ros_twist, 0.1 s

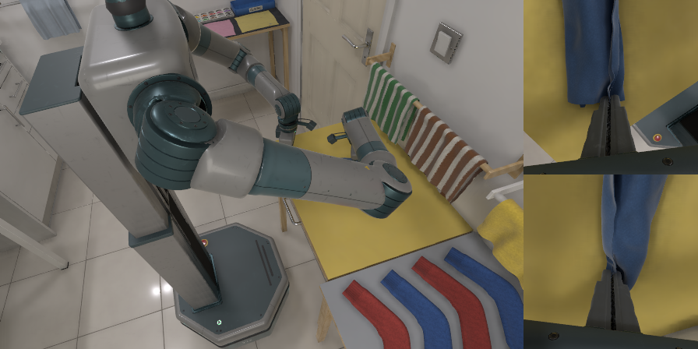R 634 7 781, 28 -1 -96, 48 87 13, 2. L 392 150 780, 0 0 -100, -50 -86 0, 2. Base. Camera 132 -585 1641, 12 63 -77, 95 -30 -9

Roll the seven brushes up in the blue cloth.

right_twist: {linear: {x: 0.028, y: 0.061, z: -0.002}, angular: {x: -0.08, y: -0.01, z: 0.19}}
right_gripper: {position: 0.000}
left_twist: {linear: {x: -0.001, y: -0.008, z: 0.000}, angular: {x: -0.02, y: 0.00, z: 0.20}}
left_gripper: {position: 0.000}
cmd_vel: {linear: {x: 0.000, y: 0.000}, angular: {z: 0.00}}
